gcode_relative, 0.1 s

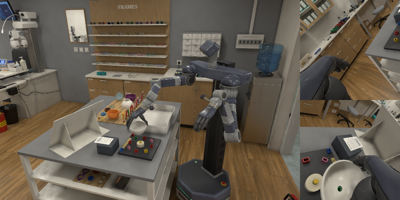R 673 -64 983, -1 0 -100, 96 -29 -1, 96, tips 15 -23 117, 21 114 120, 4 110 123, -12 106 121, -28 103 103. L 416 289 1062, 22 3 -98, -96 -17 -22, 96, tips 15 12 123, 21 -106 124, 4 -106 125, -13 -107 122, -28 -104 102. Base. Camera 1243 1047 1688, -48 -79 -38, -85 53 -2

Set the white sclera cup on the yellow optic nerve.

T1 G91 G1 X2.8 Y18.6 Z-8.0
